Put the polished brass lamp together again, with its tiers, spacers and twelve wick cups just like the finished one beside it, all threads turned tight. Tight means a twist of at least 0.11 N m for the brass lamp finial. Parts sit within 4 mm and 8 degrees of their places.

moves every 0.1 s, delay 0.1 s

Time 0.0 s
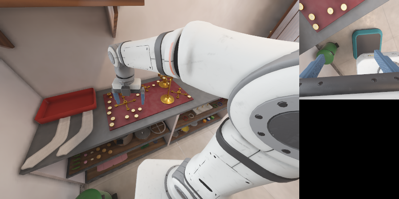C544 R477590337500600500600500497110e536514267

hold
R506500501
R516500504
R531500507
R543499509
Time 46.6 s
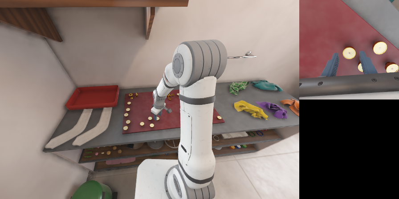C544 R516659364500600500434500425046e528526309

R499518501
R499520501
R500513501
R501506500
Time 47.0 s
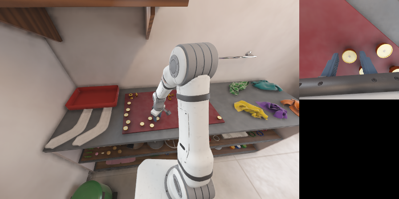C544 R516665364500600500434500425046e527528313

R500502500
hold
R500500499500500500460
R500500500500500500460
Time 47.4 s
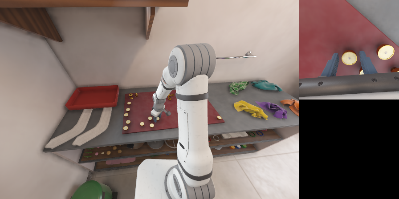C544 R516666365500600500434500425046e526529315

R500500500500500500460
R500499500500500500461
hold
hold
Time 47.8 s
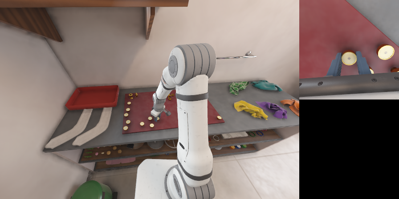C544 R516666365500600500434500425030e526529315

R500499500
R502491499
R505481498
R517474494500501500500
R530473490500502500500
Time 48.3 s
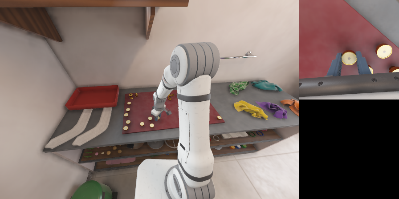C544 R517662364500600500434500425030e528527312

R542476486
R547479483500502500500
R550483482
R552486483
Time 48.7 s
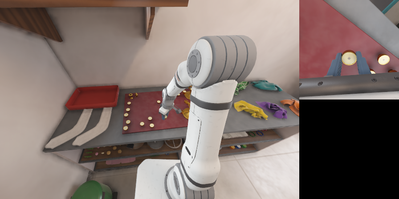C544 R531653359500600501432500426030e535521301

R553488483499501499500
R553489484
R553490487
R554491491
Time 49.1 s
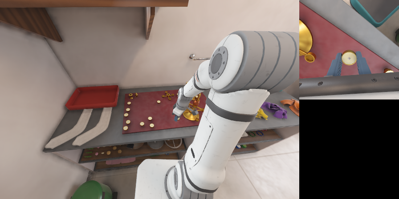C544 R555647352500600500431500428030e544518291

R556494498
R556499504
R553504513500499500500
R548509519
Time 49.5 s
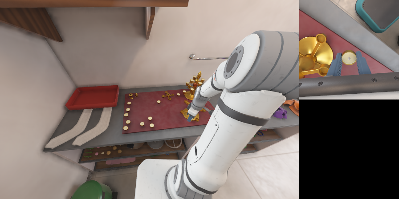C544 R574645351500600500431500428030e549519291

R536512518500499499500
R523514514
R511509507
R504504503
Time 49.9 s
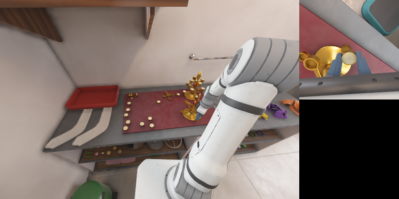C544 R588649357500600500432499427030e558523300

hold
hold
hold
R500505500
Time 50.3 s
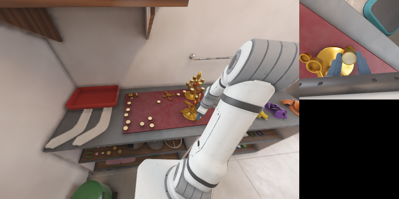C544 R590650357500600500432500427030e559524302

R500510499
R500512499
R500510500
R500506500
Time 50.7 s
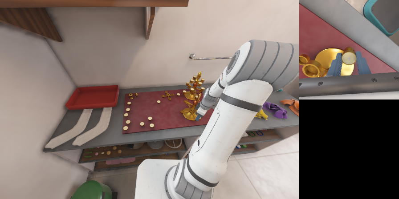C544 R590653357500600500432500427030e560525303

R500504500
hold
hold
hold
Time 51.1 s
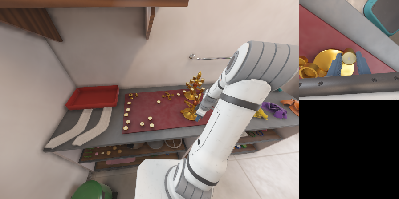C544 R590655357500600500432500427030e560526304

R500501500500500500513
hold
hold
hold
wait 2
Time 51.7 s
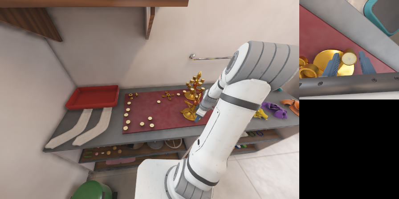C544 R590655357500600500432500427043e560526304

R500494500
R500483500
R494470499
R483460496500499500500
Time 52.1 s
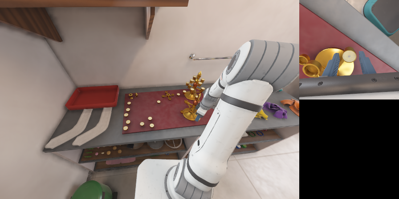C544 R589649357500600500432500427043e558523300

R469459495499498500503
R458464494499498500500
R450478497499498499500
R445492500499497499500
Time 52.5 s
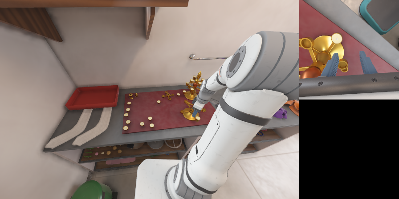C544 R574635356501600500434500425046e547518288

R443506503498496499500
R444515506498496499500
R444521508499496499500
R445523509500496500500
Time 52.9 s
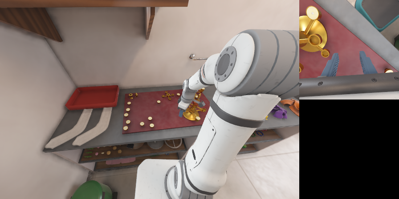C544 R554638357503600498437500422046e543518289

R445523509500497501500
R444521509500497501500
R443520509
R443520508501498502500
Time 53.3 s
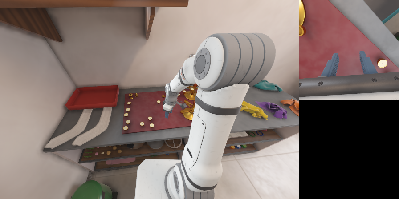C544 R532647361504600498441500419046e536520297

R443519508501498503500
R444519508502498503500
R450518506502498502500
R463518505501499502500
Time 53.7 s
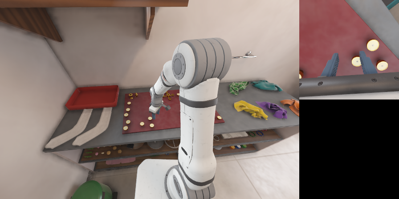C544 R508655364502600500443500418046e525525307

R478513503
R490507502
hold
hold
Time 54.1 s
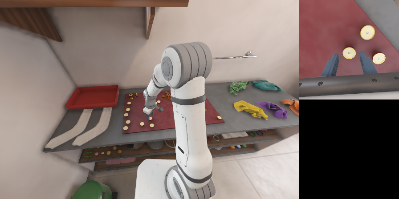C544 R502659365500600500444500417046e521527310

hold
R501510501
R500519501
R500521500
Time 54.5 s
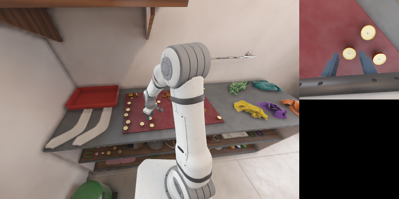C544 R502662365500600500444500417046e520529313

R499513500
R500506499
hold
hold
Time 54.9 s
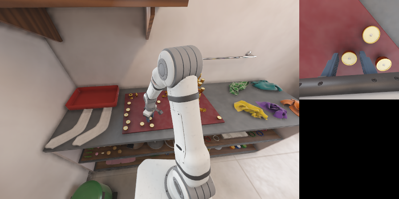C544 R502666365500600500444500417046e519531315

R500499500500500500460
R500499500500500500460
R500500500500500500460
R500500500500500500463
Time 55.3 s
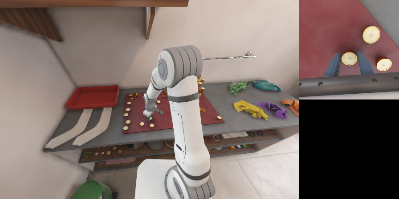C544 R502666365500600500444500417033e519531315

hold
hold
R501499500
R502491501500498500500
R506481501500496500500
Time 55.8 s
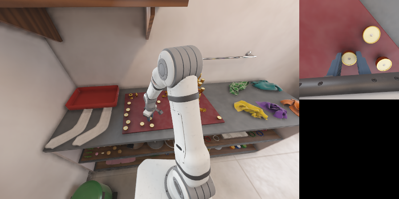C544 R502665365500600499444500417030e520530314

R516473504501492500500
R529471506500489500500
R541474509500485500500
R548478510500483500500
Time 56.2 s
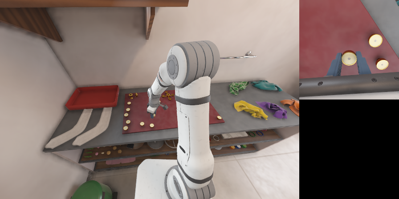C544 R510655367500600500454500411030e524526309

R552482510500482500500
R553485509500482499500
R553489509500482499500
R554493508500483499500
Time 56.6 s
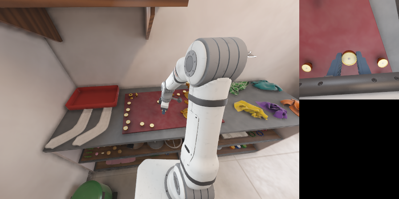C544 R530648370500600500478500403030e534524305

R555496508500485500500
R555499508500487500500
R553502507500489499500
R549505507500491499500
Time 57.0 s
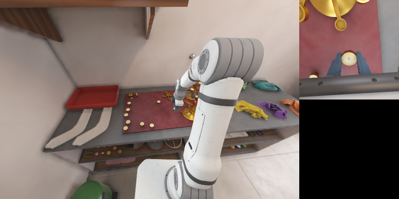C544 R552647374499600500497500400030e543524306

R538508505500493499500
R525510504500495499500
R512507502
hold
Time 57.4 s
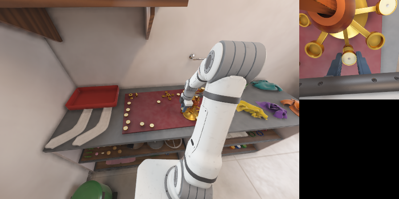C544 R566650375500600500507500400030e549526310

hold
hold
hold
R499504501
R499508501
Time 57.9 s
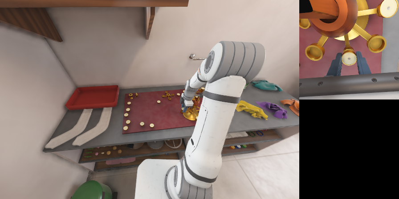C544 R566651376500600500507500400030e550527311

R499510501
R500509500
R500506500
R500504500
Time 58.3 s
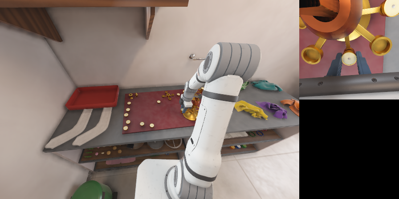C544 R566654376500600500507500400030e550529314

hold
hold
R500501499500500501513
hold
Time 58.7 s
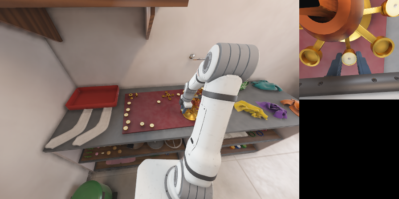C544 R566655376500600500507500400030e550529314

hold
hold
hold
R500499500
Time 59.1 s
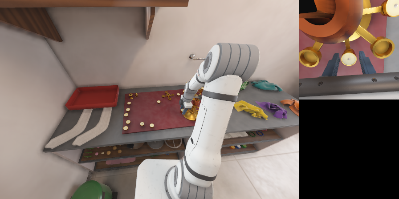C544 R566655376500600500506500400043e551529314

R500498500
R499491500
R497483501
R488479503500499499500
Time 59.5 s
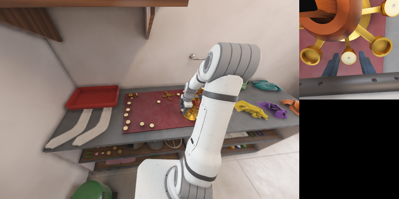C544 R566653376500600500506500400043e550528313

R476481506500499500503
R461485511500499500500
R450488513
R444493514500499500500
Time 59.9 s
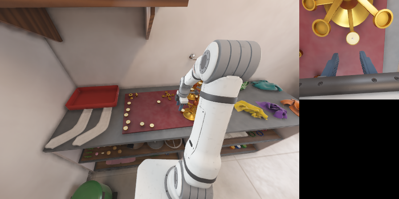C544 R555646379500600500508500400046e546526310

R442497514500499500500
R443501514
R443504514500499500500
R443506513
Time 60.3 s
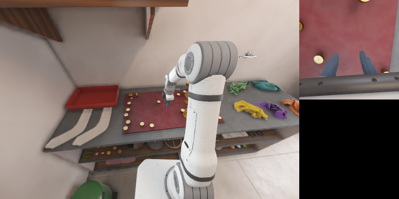C544 R532645385501600500509500400046e536527312

R443509513500498500500
R443510513
R444511513
R444511514500499501500
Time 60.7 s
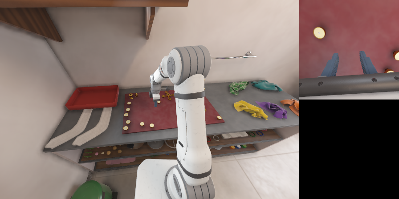C544 R509648390501600500511499401046e526531318

R444511514
R444510515
R444509515501499500500
R444508516501498500500
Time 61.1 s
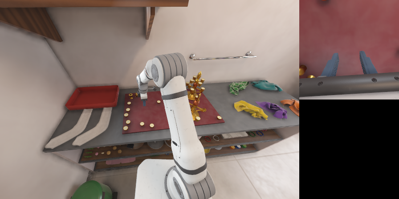C544 R487653396501600499512499401046e515539325

R444507517500498501500
R446507517
R449507516500499501500
R460509513
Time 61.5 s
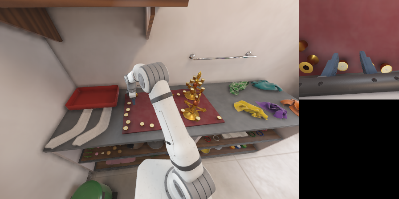C544 R465656403501600499514499401046e503549331

R473509509
R487506505
hold
hold
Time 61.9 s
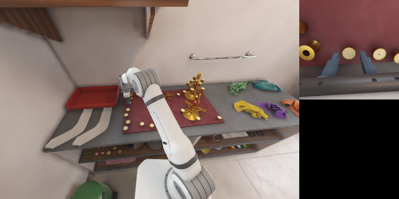C544 R455659406501600500514500401046e496558334

hold
hold
hold
R500509500
R500518501
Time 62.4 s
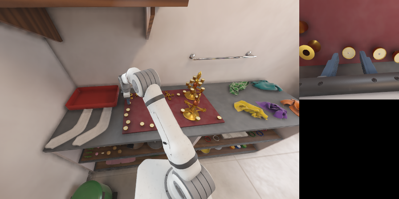C544 R455659406500600500514500401046e496558335

R500520500
R500513500
R500506499
hold
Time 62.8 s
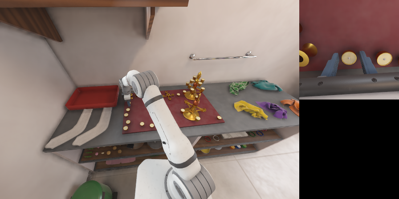C544 R455666406500600500514500401046e495561336

hold
R500499500500500501460
R500500500500500501460
R500500500500500500460
hold
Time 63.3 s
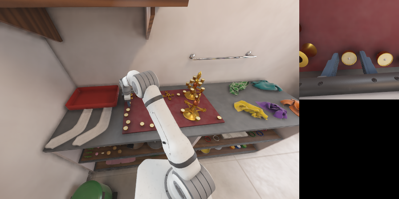C544 R455666406500600500514500401046e495561336

R500499500500500500463
hold
R501499500
R504494499500499500500
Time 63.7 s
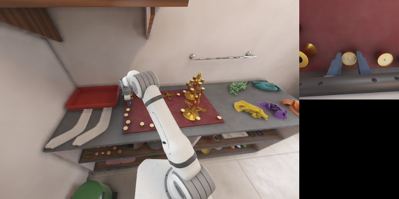C544 R455666406500600500514500401030e495561336

R510488499
R525484499500498500500
R539484499500497500500
R551485499500496500500
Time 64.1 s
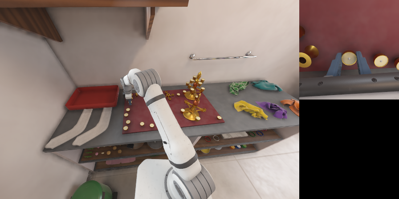C544 R459662406500600500516500401030e498557335

R555487498500495500500
R557489498500494499500
R558490499500494499500
R558490500500493499500
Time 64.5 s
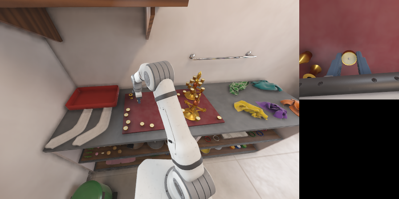C544 R483656405500600500524500403030e512546332

R558491500500492500500
R558492501500491500500
R558493502500491500500
R558494503500489499500
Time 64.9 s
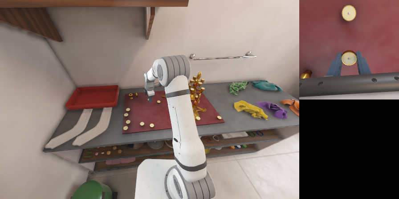C544 R503653405499600500533500406030e521542331

R558495503500488499500
R558496503500487499500
R558496503500487500500
R558496503500486500500
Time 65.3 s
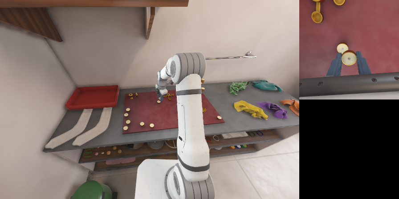C544 R527651406500600500548500412030e533540330

R558496502500485500500
R558497500500485499500
R558497497500486499500
R558496493500487499500
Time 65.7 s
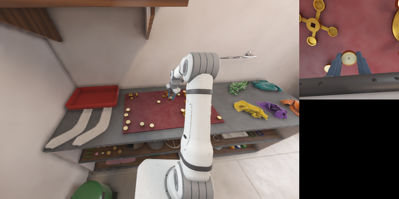C544 R550650407499600500564501423030e543539330

R557496491500488500500
R555497488500489500500
R551499486500490499500
R540502487500492499500
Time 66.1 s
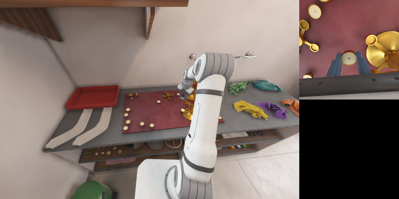C544 R575649403499600500577501437030e556539327

R526505490500494499500
R512505495
hold
hold
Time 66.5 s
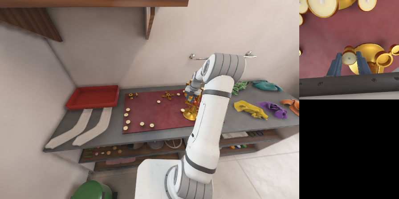C544 R585650400500600500582500442030e559539327

hold
R500504500
R499509500
R499512500
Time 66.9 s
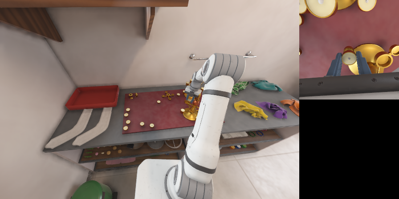C544 R585651400500600500582500442030e559540327

R499510500
R500506500
R500503500
hold
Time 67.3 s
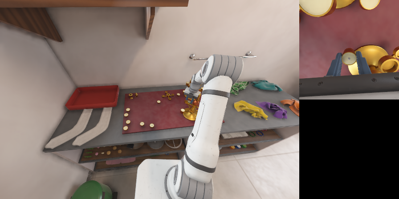C544 R585655400500600500582500442030e560541329

hold
R500501500500499500513
hold
hold
hold
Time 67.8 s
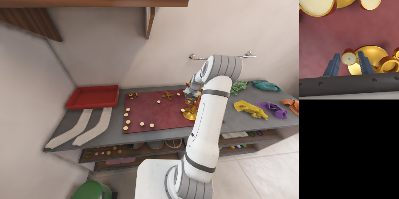C544 R585655400500600500582500443043e560541329

R500495500
R500486500
R495478502500501500500
R485475505500502500500
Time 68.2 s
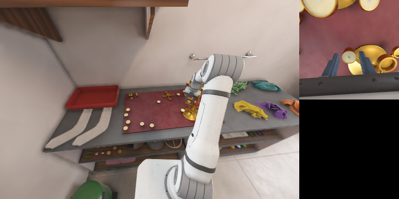C544 R585652400500600500582500443043e559540328

R471479509500503500503
R457486512501504500500
R449495512500504500500
R446503511500503500500
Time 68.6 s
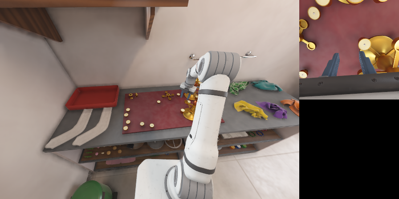C544 R569644404501600501579500439043e551537326

R446509510500502500500
R446513508500502501500
R446514507500502501500
R446515506500503501500
